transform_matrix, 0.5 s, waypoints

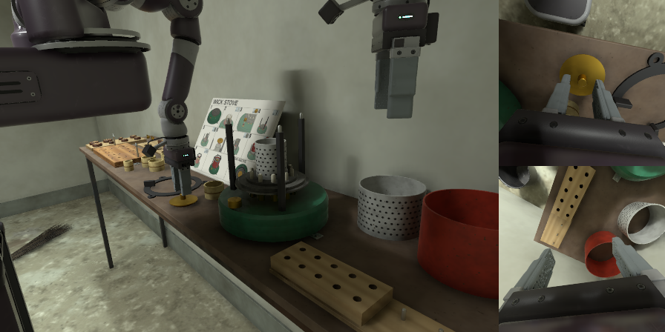R 397 -383 297, 0 0 -100, 76 65 0, 94. L 310 181 45, 0 0 -100, 0 100 0, 38. Base. Camera -36 -625 352, 57 77 -28, 80 -60 -6
right matrix: -0.647 0.763 -0.002 0.397 0.763 0.647 0.000 -0.383 0.001 -0.002 -1.000 0.297; gripper: 0.094
left matrix: -1.000 -0.002 0.003 0.310 -0.002 1.000 0.004 0.181 -0.003 0.004 -1.000 0.045; gripper: 0.038
base: 0.000 0.000 0.000

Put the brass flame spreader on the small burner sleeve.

right matrix: -0.647 0.763 -0.003 0.397 0.763 0.647 0.000 -0.383 0.002 -0.002 -1.000 0.297
left matrix: -1.000 -0.007 0.004 0.309 -0.007 1.000 0.004 0.181 -0.004 0.004 -1.000 0.025
